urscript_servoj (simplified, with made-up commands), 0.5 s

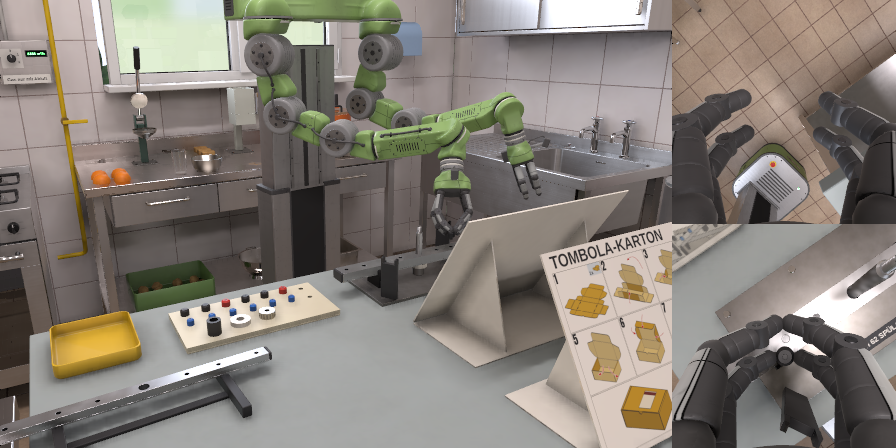R joints -39 13 44 42 113 114 -52, 573 41 108, 38 -32 -87, -64 -76 0, 0, tips 18 -7 146, 18 6 146, -18 16 146, -18 -15 146. L joints 24 -19 77 50 138 109 -105, 516 423 139, 24 24 -94, 71 -71 0, 57, tips 18 37 146, 18 -36 147, -18 -36 147, -18 37 147. Torso joints 848. Base. Camera 1503 -952 554, -79 54 -31, 57 82 -1
right: servoj([-0.6776, 0.2347, 0.7680, 0.7404, 1.9748, 1.9859, -0.9053])
right: rq_move(255)
right: set_thumb([0.018, -0.007, 0.146])
right: set_index([0.018, 0.006, 0.146])
right: set_middle([-0.018, 0.016, 0.146])
right: set_ring([-0.018, -0.015, 0.146])
left: servoj([0.4138, -0.3323, 1.3446, 0.8759, 2.4088, 1.8986, -1.8249])
left: rq_move(139)
left: set_thumb([0.018, 0.037, 0.146])
left: set_index([0.018, -0.036, 0.147])
left: set_middle([-0.018, -0.036, 0.147])
left: set_ring([-0.018, 0.037, 0.147])
set_torso([0.848])
set_base([0.000, 0.000, 0.0000])

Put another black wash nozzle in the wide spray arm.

right: servoj([-0.6438, 0.2577, 0.7240, 0.7315, 2.0106, 1.9254, -0.8886])
right: set_thumb([0.018, -0.005, 0.145])
right: set_index([0.018, 0.003, 0.144])
right: set_middle([-0.018, 0.013, 0.145])
right: set_ring([-0.018, -0.012, 0.145])
left: rq_move(138)
